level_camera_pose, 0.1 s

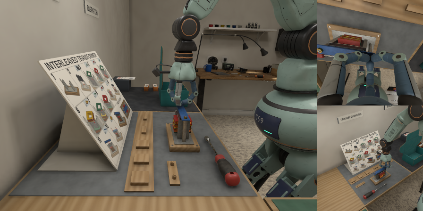R 83 210 654, 0 100 0, 31 0 95, 4, tips 0 -10 133, 9 6 133, -9 5 133. Base. Camera 311, 1 31 95, 100 -3 0
R521552413500600500531500595004t500500500i500500500m500500500 B500500500

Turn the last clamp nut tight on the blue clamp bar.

R521553413500600500570500572004t500514489i481488482m519489481
